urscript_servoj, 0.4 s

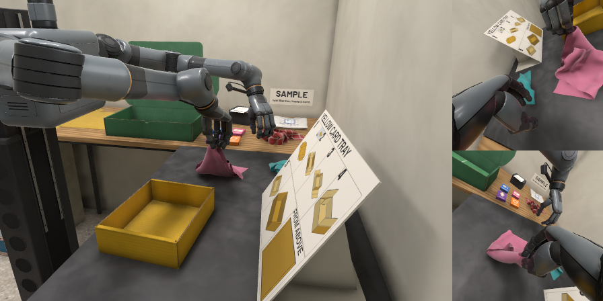R joints 78 54 -82 117 73 -43 21, 512 41 135, -1 0 -100, 42 91 0, 0, tips 17 42 121, 24 57 124, 6 56 124, -13 52 121. L joints 49 68 -47 92 99 -57 -33, 628 262 111, 0 0 -100, -54 84 0, 34, tips 17 -21 124, 26 -72 125, 6 -72 124, -15 -73 121. Torso joints 634. Base. Camera 680 -813 444, -14 92 -35, 99 16 1
servoj([1.3542, 0.9377, -1.4248, 2.0469, 1.2729, -0.7506, 0.3580]) # right
rq_move(255) # right
set_thumb([0.017, 0.042, 0.121]) # right
set_index([0.024, 0.057, 0.124]) # right
set_middle([0.006, 0.056, 0.124]) # right
set_ring([-0.013, 0.052, 0.121]) # right
servoj([0.8468, 1.1839, -0.8257, 1.5971, 1.7302, -1.0003, -0.5731]) # left
rq_move(163) # left
set_thumb([0.017, -0.021, 0.124]) # left
set_index([0.026, -0.072, 0.125]) # left
set_middle([0.006, -0.072, 0.124]) # left
set_ring([-0.015, -0.073, 0.121]) # left
set_torso([0.634])
set_base([0.000, 0.000, 0.0000])

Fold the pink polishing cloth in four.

servoj([1.3545, 0.9365, -1.4250, 2.0455, 1.2736, -0.7508, 0.3574]) # right
set_thumb([0.018, 0.046, 0.120]) # right
set_index([0.024, 0.052, 0.122]) # right
set_middle([0.006, 0.054, 0.123]) # right
servoj([0.8234, 1.2075, -0.8920, 1.7779, 1.5046, -0.8798, -0.1958]) # left
rq_move(162) # left
set_thumb([0.017, -0.021, 0.123]) # left
set_middle([0.006, -0.073, 0.124]) # left
set_ring([-0.014, -0.072, 0.120]) # left
set_base([0.000, 0.000, 0.0003])
